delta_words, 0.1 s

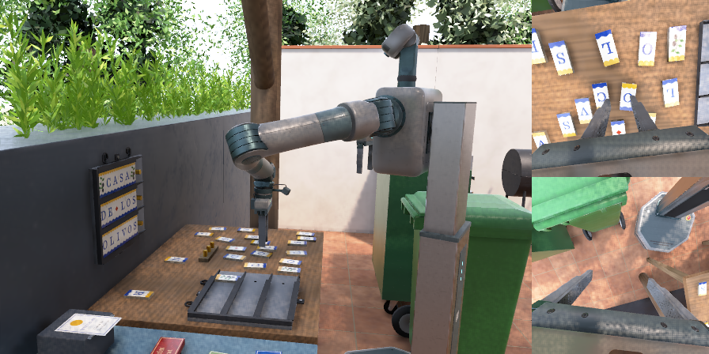R 482 331 2051, 0 100 0, -56 0 -83, 128. L -3 517 1513, 0 100 0, -14 0 -99, 46. Base. Camera 1367, 0 18 98, 100 -1 0

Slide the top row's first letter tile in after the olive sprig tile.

R right 0 L right 14 down 8 away 40 tipaway 0 B500500500
